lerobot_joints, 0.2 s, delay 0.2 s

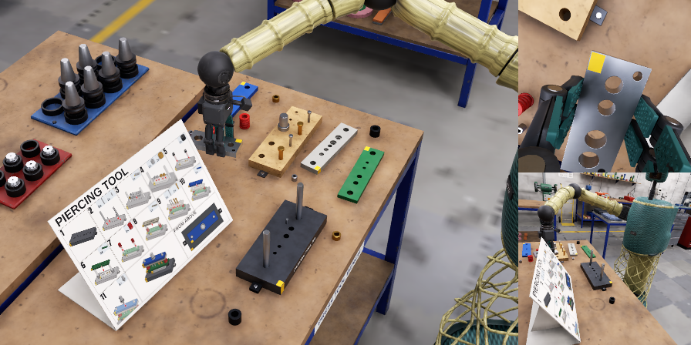R joints 110 28 62 74 -68 -78 -129, 907 -167 127, -1 0 -100, 20 98 0, 56. Torso joints 619. Base. Camera 651 1275 1387, 8 -73 -68, -99 -10 0
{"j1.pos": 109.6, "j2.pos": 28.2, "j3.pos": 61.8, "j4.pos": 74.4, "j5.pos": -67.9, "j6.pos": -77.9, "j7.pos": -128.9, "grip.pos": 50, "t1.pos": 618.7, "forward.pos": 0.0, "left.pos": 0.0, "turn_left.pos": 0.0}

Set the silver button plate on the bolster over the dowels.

{"j1.pos": 116.7, "j2.pos": 25.6, "j3.pos": 60.9, "j4.pos": 80.4, "j5.pos": -62.9, "j6.pos": -79.2, "j7.pos": -96.9, "grip.pos": 41, "t1.pos": 618.9, "forward.pos": -0.2, "left.pos": 0.0, "turn_left.pos": 0.0}
